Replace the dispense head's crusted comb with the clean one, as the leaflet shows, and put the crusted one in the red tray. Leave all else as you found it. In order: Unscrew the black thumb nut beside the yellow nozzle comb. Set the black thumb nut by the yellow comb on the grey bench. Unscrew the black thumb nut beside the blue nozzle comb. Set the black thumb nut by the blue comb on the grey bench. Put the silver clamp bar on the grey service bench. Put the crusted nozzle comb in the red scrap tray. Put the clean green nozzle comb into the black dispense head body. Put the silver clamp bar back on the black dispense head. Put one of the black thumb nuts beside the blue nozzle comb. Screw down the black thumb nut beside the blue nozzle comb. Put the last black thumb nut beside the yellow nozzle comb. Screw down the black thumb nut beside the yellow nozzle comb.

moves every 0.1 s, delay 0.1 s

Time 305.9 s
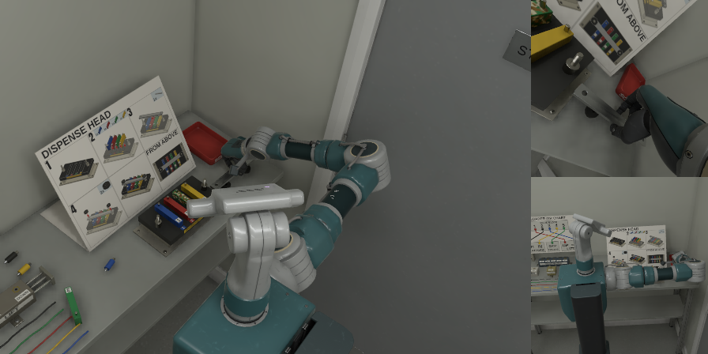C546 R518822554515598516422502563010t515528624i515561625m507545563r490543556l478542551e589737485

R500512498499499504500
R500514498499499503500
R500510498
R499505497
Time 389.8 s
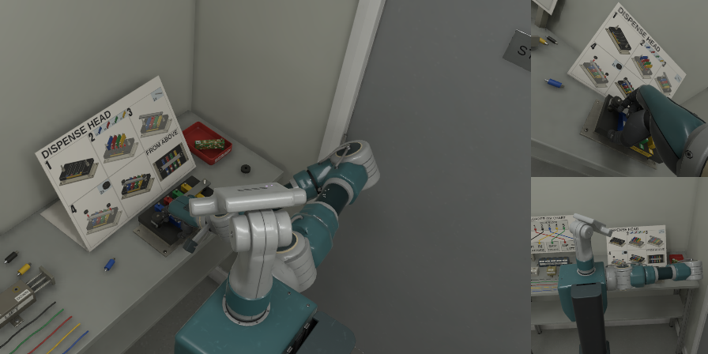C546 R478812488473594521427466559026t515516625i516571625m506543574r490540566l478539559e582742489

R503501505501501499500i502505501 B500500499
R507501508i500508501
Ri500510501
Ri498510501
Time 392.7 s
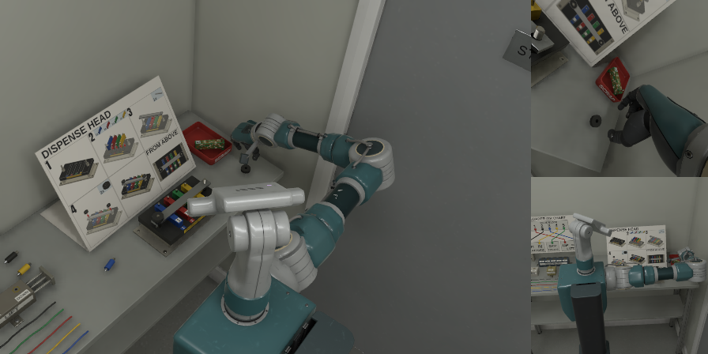C546 R526816564520594526421500562028t515517625i515577626m506543574r490540566l478539559e590736484

hold
hold
hold
hold
hold
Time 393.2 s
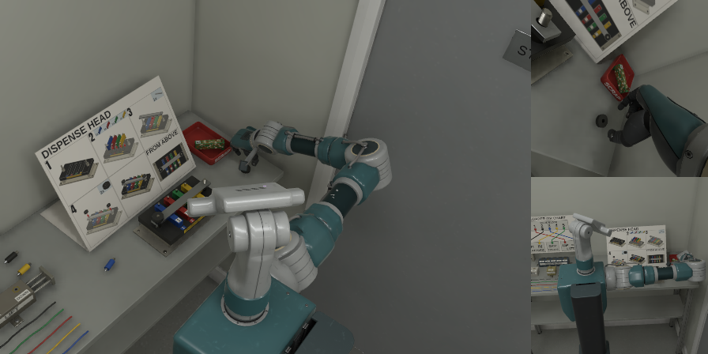C546 R526819564520594526421500562028t515517625i515577626m506543574r490540566l478539559e589736485

hold
hold
R499499498
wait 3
R501506497
R501513496
R501519496500500499500
R500519496
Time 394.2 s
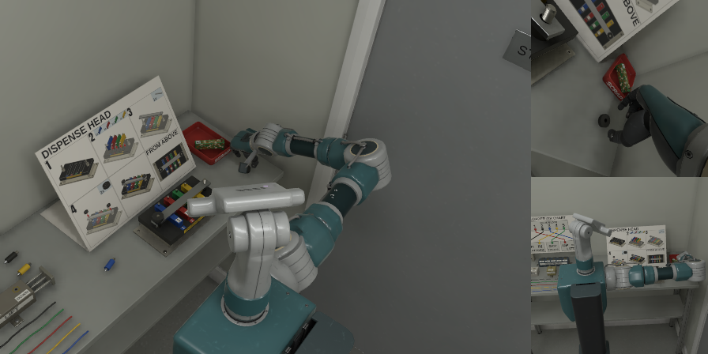C546 R526822563520594526421500562028t515517625i515577626m506543574r490540566l478539559e588737486

R500517496
R500511497
R500505498
hold
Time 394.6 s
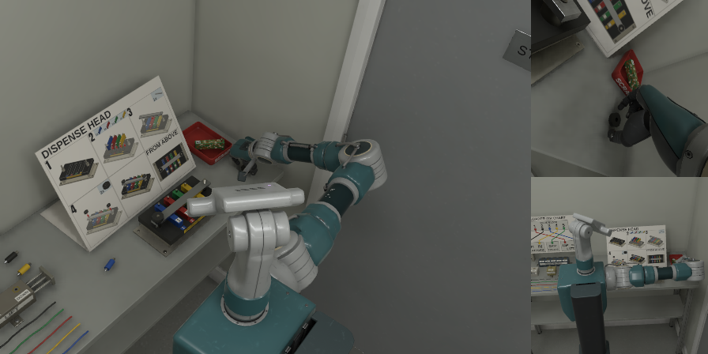C546 R526829563521594526421500562028t515517625i515577626m506543574r490540566l478539559e586739487

hold
hold
Rt500505500i500495500
hold
Rt500505500i500495500
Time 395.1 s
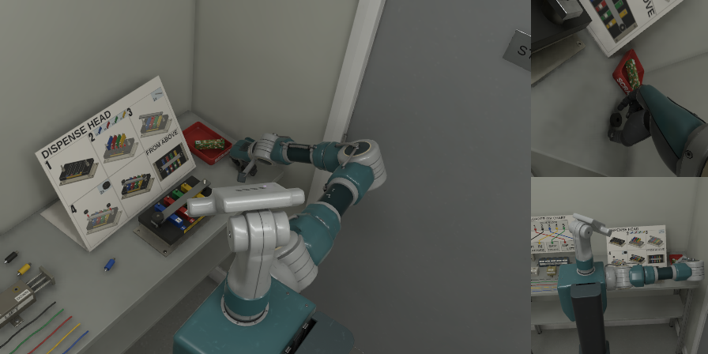C546 R526829563521594526421500562023t515521625i515573626m506543574r490540566l478539559e586739487

Rt500505500i500495500
Rt500505500i500495500
Rt500506500i500494500
Rt500506500i500494500
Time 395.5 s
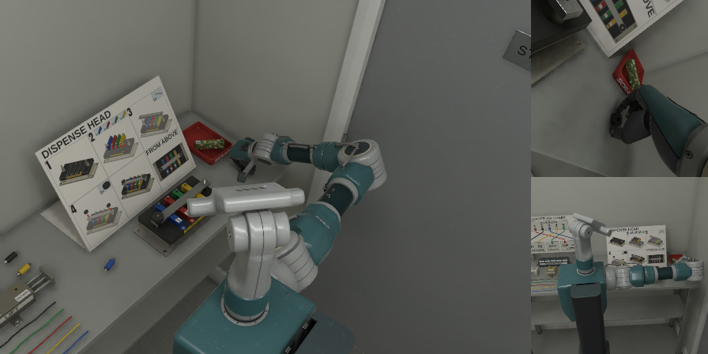C546 R526829563521594526421500562014t515526625i515568626m506543574r490540566l478539559e586739487

Rt500502499i500498499
Rt501509497i501491497m500500499r500500499
Rt501516495i502484495m500500497r500500497l501500497
Rt502521494i503480494
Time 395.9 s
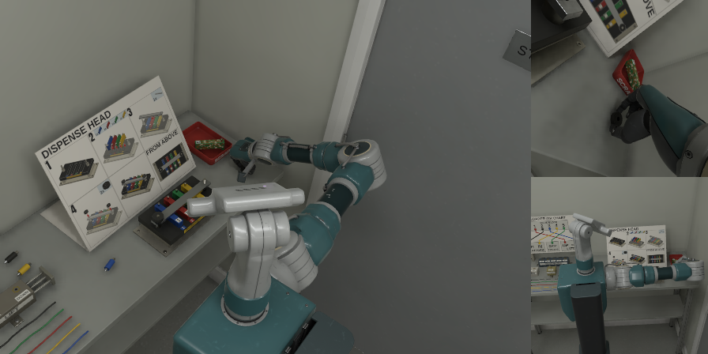C546 R526829563521594526421500562012t515528624i515566625m506543573r490540565l479539559e586739487

Rm500500497r500500497
Rm500500497r500500497l501500498
Rm500500497l501500498
Rm500500497r500500497l500500498
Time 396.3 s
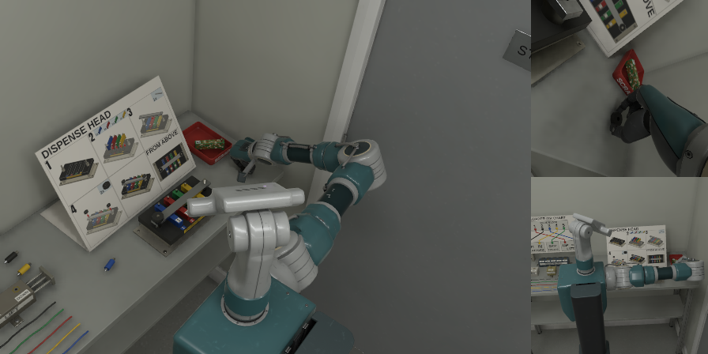C546 R526829563521594526421500562011t515529624i516566625m506544568r490540561l479539555e586739487

hold
Rm500500497r500501497l500500498
hold
Rm500500497r500501498l500501498
hold
R500493498
R500483497m500501499r499501499l500501499
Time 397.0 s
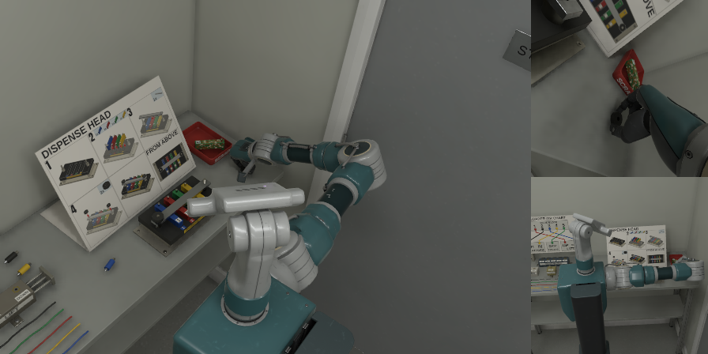C546 R526829563521594526421500562011t515529624i515566625m507544564r490541557l479540552e587739486

R501469497
R501456498
R499448497
R497447494e513494491
